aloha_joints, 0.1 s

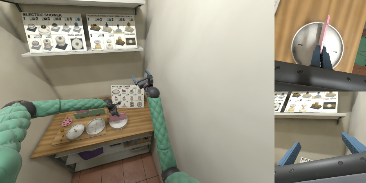R joints 21 -5 -18 117 17 -35 154, 816 47 1395, 85 48 24, 42 -87 26, 110. L joints 69 51 -100 95 -95 47 -31, 770 264 934, 11 -34 -93, -95 -31 0, 4. Torso joints 941. Base. Camera 152 13 1715, 80 6 -59, 8 -100 0
[1.205, 0.896, -1.743, 1.651, -1.665, 0.812, -0.533, 0.03, 0.363, -0.089, -0.319, 2.050, 0.300, -0.611, 2.694, 1.00, 0.941, 0.000, 0.000, 0.000]

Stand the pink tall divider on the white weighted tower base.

[1.203, 0.892, -1.742, 1.645, -1.658, 0.812, -0.547, 0.00, 0.363, -0.089, -0.319, 2.049, 0.300, -0.611, 2.694, 1.00, 0.941, 0.000, 0.000, 0.000]
